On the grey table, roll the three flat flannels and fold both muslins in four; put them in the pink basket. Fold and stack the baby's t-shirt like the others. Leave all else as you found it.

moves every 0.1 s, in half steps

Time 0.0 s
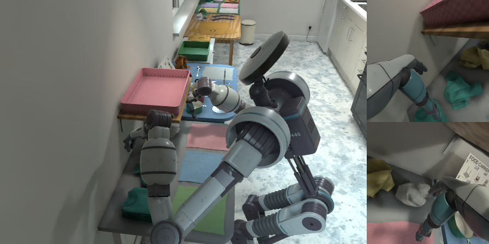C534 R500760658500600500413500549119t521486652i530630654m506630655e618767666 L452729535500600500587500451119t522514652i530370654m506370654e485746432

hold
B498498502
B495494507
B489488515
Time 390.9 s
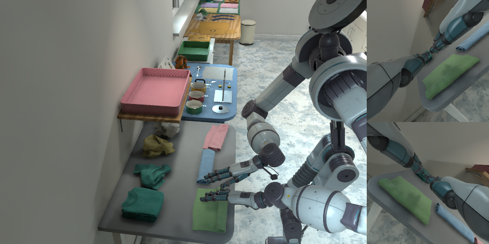C534 R554767515471596505404471498032t577626592i537674624m506682634e599736628 L548767477471596504590529468035t572372592i538323620m506310626e661676390

Rt494503500m500508491
R508508499500500502500t496502500 L508508497
R522526498500502504500 L522524494502498504500
R536540498500504506500t501500499 L535538490502496506500
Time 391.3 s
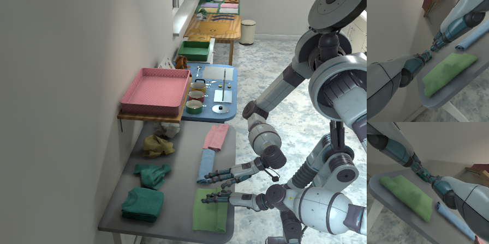C534 R556770515470595505405470498035t573628592i538677620m506689626e600737628 L551771476470595505590530469035t572372592i538323620m506310626e665678392

R542544497499506508500e530518494 L543544489503494508500
R544542497499504508500t500500499e528516494 L541542489503494508500
R540544499501504508500t498501500e528516494 L541544489505494508500
R540546499501504508500e539524491 L537544489505496508500
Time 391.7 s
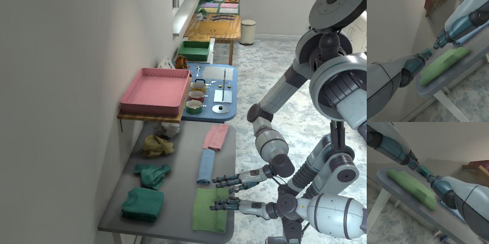C534 R565779514464593506407464502035t573628592i538677620m506690626e607740627 L559779474465593506590536473035t572372592i538323620m506310626e684688401

R540544497501504508500e559530490 L539546489502496506500
R536542498500504506500t500499500e564530492 L536542492502496506500
R522534498500502506500t501500500 L522534494500498506500
R510530499t499500500 L510530497
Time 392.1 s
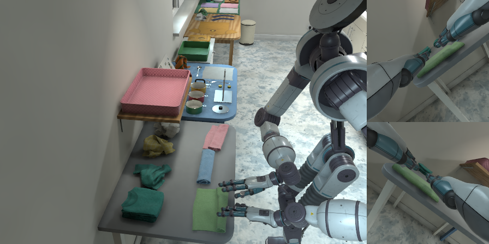C534 R571786514460592507408460504035t573628592i538677620m506690626e617746626 L564787473460592506588540475035t572372592i538323620m506310626e699696413

R504528500500500502500t499500500 L502528498500500502500
R504528500500500502500 L504528498502500502500
R506528500500500504500 L506528500502500504500
R506522500 L506522500
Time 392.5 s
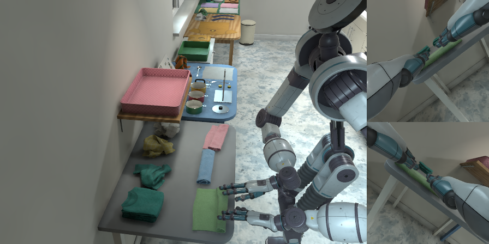C534 R572792514459591507409458504035t572628592i538677620m506690626e619747625 L565792472459591507587542475035t572372592i538323620m506310626e703702419

R504512500 L504512500
hold
hold
R498500500
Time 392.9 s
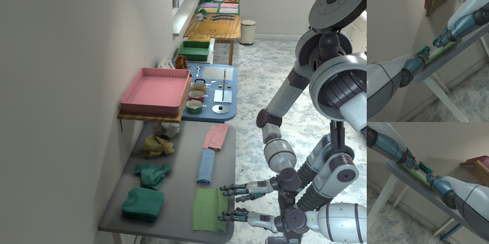C534 R572793514459591507409458504035t572628592i538677620m506690626e620747625 L565793472458591507587542475035t572372592i538323620m506310626e704703421

hold
hold
R500504500 L500504500
R500508500e496498498 L500508500
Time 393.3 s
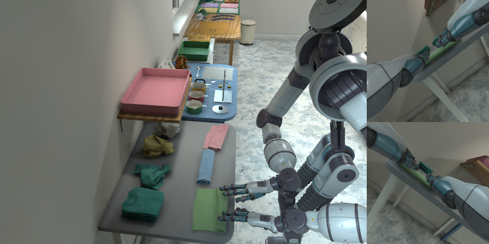C534 R572794514459591507409458504035t572628592i538677620m506690626e620747625 L565794472459591507587542475035t572372592i538323620m506310626e704703421

R500510500e496500498 L500512500
R500510500e498500498 L500512500
R500512500 L500512500
R498510500 L498508500
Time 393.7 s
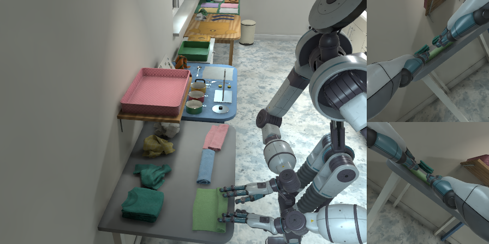C534 R572796514458591507409458504035t572628592i538677620m506690626e620747625 L565796472458591507587542476035t572372592i538323620m506310626e704705423

R492508501 L492506501
R482504501 L484504503
R476500504 L476502504
R474500504 L474502504
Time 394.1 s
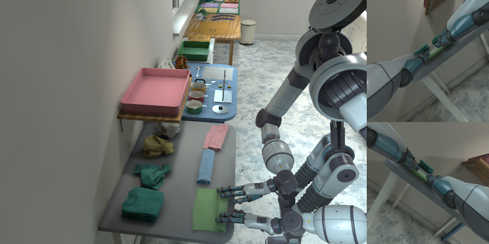C534 R568796514459591507409458504035t572628592i538677620m506690626e619746625 L562797473458591507587542475035t572372592i538323620m506310626e701707422

R476500506 L476500504
R476500504e484494503 L476500504
R476500504e484492503 L476500504
R476500504e486494503 L476500504
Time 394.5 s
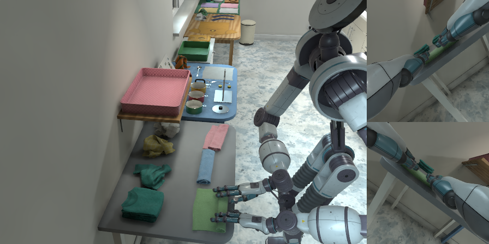C534 R563797515459591507409458504035t572628592i538677620m506690626e616745626 L557797474459591507587542475035t572372592i538323620m506310626e696708420

R484500503 L484500503
hold
hold
hold
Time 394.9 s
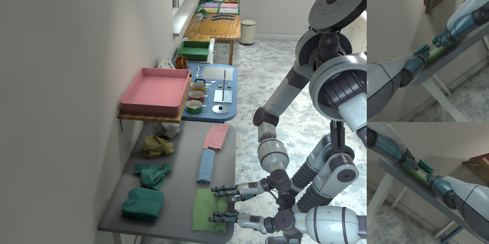C534 R562797515459591507409458504035t572628592i538677620m506690626e615745626 L555797474459591507587542475035t572372592i538323620m506310626e694709419

R497500508500500502500 L496500494500500502500
R491498519500500504500 L489500487500500504500
R490498525500500504500 L485500485
R492498523500500504500 L485498485500500504500
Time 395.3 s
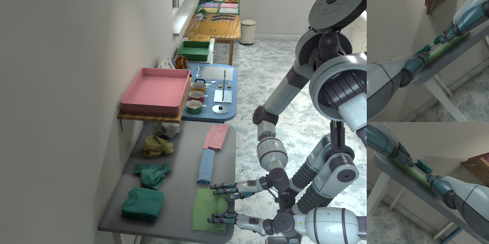C534 R560796519457590507410456504035t572628592i538677620m506690626e615744629 L553797472457590507587544475035t572372592i538323620m506310626e694710420

R491498521500500504500 L485498485500500504500
R491498521500500504500 L487500485500498504500
R491502515e493494513 L489502491
R492506507500500502500 L492508499500500502500
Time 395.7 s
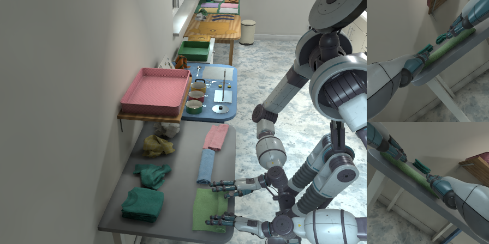C534 R558796522455589507411454504035t572628592i538677620m506690626e615744632 L551797469455589507586546476035t572372592i538323620m506310626e694711422

R494508502 L494510500
R496510500 L494510500
R494510500 L494508500
R492508501500500502500 L494508502500500502500
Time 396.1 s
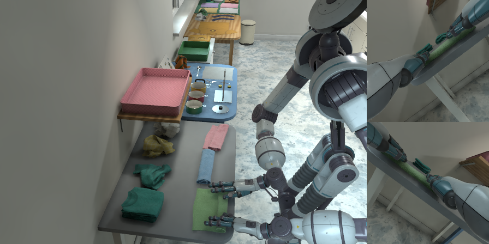C534 R557798523454589507411454503035t572628592i538677620m506690626e615743632 L549799469454589507585546476035t572372592i538323620m506310626e693713423

R488504503 L488506501
R484502503 L482502501
R480500503 L478500502
R478500502 L480500503
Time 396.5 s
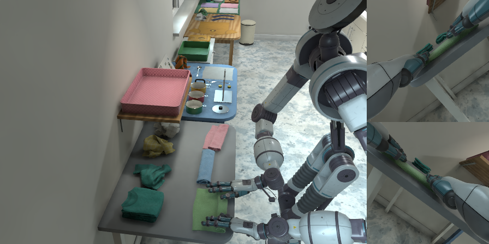C534 R554799523453588507412453503035t572628592i538677620m506690626e614743632 L546799470454588507585547476035t572372592i538323620m506310626e691715424

R478500504e486492501 L480500503
R480500503 L480500503
R480500503 L480500503
R482502503 L480500503
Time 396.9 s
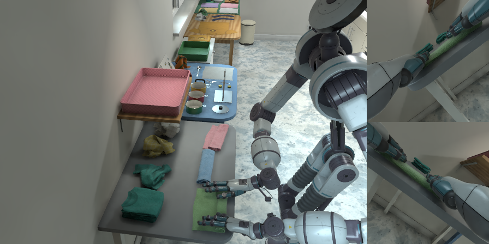C534 R550799524453588507412453503035t572628592i538677620m506690626e612742632 L542799471454588507585547476035t572372592i538323620m506310626e686716423

R480500503 L480500503
R480500503 L480502503e475500488
R478500504 L480500503e475500488
R480500503 L480498503
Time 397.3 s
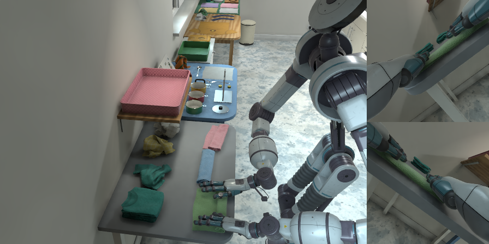C534 R546799524453588507412453503035t572628592i538677620m506690626e610741633 L538799471454588507585547476035t572372592i538323620m506310626e682717421

R486498503 L488500503
hold
hold
hold
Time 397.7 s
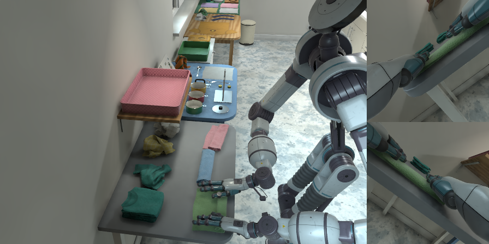C534 R544799525453588507412453503035t572628592i538677620m506690626e610741633 L537799471454588507585547476035t572372592i538323620m506310626e680717420

R500502500 L498500500
R496506500 L496504500
R496508500 L496504500
R494506500 L494504500500500502500
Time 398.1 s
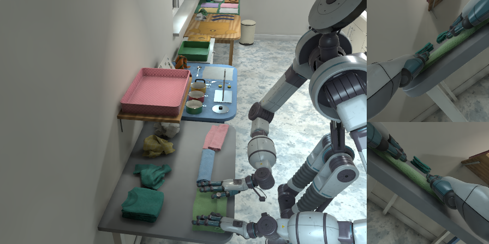C534 R544800525453588507412453503035t572628592i538677620m506690626e610741633 L536800472453588507585547476035t572372592i538323620m506310626e680717421

R490502501500500502500e492494499 L490502501
R484500503 L486502503
R482500503 L482500503
R482502503 L482502503
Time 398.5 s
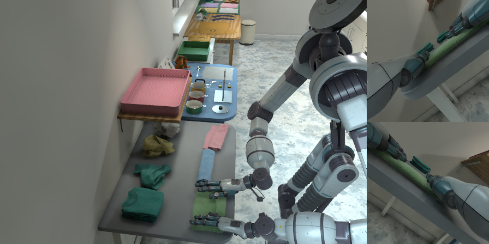C534 R541800525453588507412452503035t572628592i538677620m506690626e608740633 L533800472453588507585547476035t572372592i538323620m506310626e678719422

R482500503 L480500501
R482500503 L482500503
R484500503 L482500503
R482500503 L482500503
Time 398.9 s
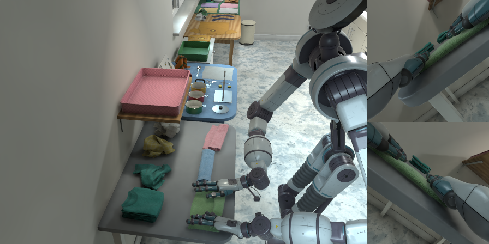C534 R537800526453588507412452503035t572628592i538677620m506690626e607740633 L529800473453588507585548476035t572372592i538323620m506310626e674720421

hold
hold
hold
hold
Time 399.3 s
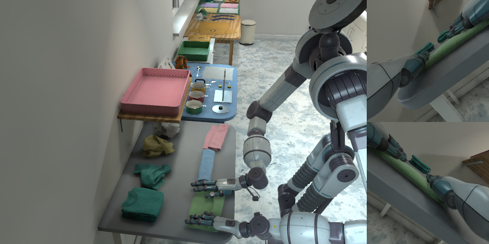C534 R536800526453588507412452503035t572628592i538677620m506690626e607739633 L528800473453588507585548476035t572372592i538323620m506310626e672720421

R500490500500500498500e492496503 L500492500500500498500
R500480500500500496500e488494505 L500482500500500496500
R502472498500500496500e490494505 L502474500
R508470495500500496500e496496504 L506472502500500496500
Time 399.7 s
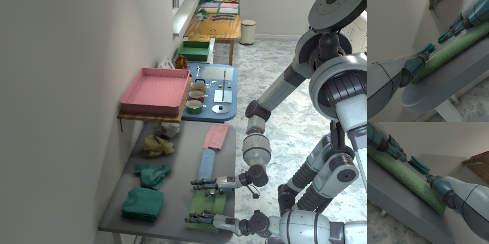C534 R537796526455589507411454503035t572628592i538677620m506690626e605738634 L529797473455589507586546476035t572372592i538323620m506310626e671716417

R510462493499500492500e494496502 L510464503499500492500
R511454491499500488500e492494503 L512454505497500488500
R513452489497500486500e492494501 L515450507497500486500
R515452487497500484500e492496497 L515450511497502484500
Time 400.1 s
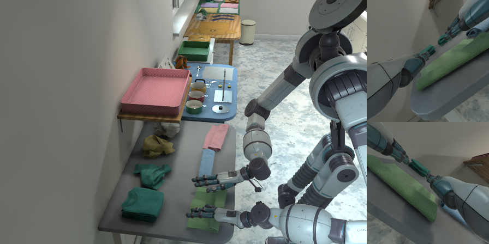C534 R540787524462592506408462504035t572628592i538677620m506690626e604737634 L532788474462592506589539475035t572372592i538323620m506310626e665704406

R515452487499502482500e489498491 L511450515497506482500
R513454483499504482500e489498483 L507452518495512482500
R511454483499504480500e489498479 L503454520495516480500
R511458483497504480500e489498479 L502456522495518480500
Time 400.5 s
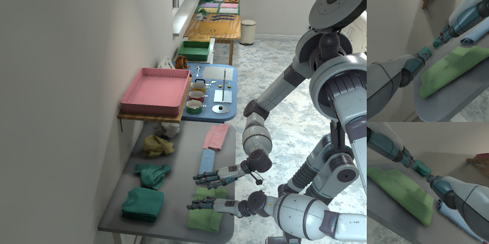C534 R543778521475597505404474506035t572628592i538677620m506690626e602737632 L534778477474596505591526467035t572372592i538323620m506310626e648686393

R511460485499504480500 L502456522495516480500
R511460485499504482500 L502458522495516480500
R507472489499502488500 L501472512
R504490496500500494500 L500488504500504494500
